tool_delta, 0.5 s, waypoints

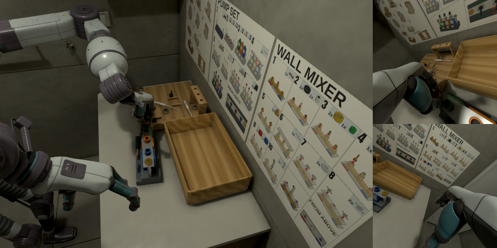R -184 501 264, 1 100 0, 99 -1 12, 119, tips 21 -14 152, 30 130 154, 6 130 154. L -162 685 746, -2 100 -1, -40 -2 -91, 20, tips 22 -39 153, 33 -79 155, 9 -79 154. Camera 1711, 2 69 72, 100 -2 0

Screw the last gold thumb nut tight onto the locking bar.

R500500500501500500500t500500500i500500500m500500500 L500498500500499583483t500493498i499504499m500502499
